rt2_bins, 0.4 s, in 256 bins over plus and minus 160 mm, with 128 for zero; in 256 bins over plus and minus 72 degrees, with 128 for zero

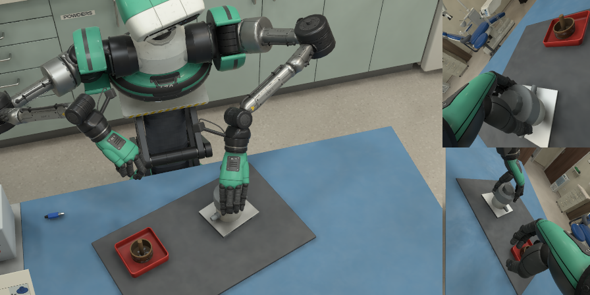R 449 -156 1029, 1 0 -100, 64 77 1, 28, tips 15 25 125, 24 68 126, 6 68 125, -10 40 66, -21 39 60. L 535 87 948, 0 0 -100, -93 36 0, 79, tips 16 -1 126, 21 -98 127, 3 -91 126, -12 -92 122, -27 -93 108. Base. Camera 1546 -167 2294, -65 15 -74, 24 97 -1

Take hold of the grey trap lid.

0 128 128 128 128 128 128 181 128 128 128 128 128 128 128 128 128 128 128 128 128 128 128 126 129 128 128 127 65 90 128 128 128 128 129 128 128 130 127 128 128 128 128 128 128 128 128 128
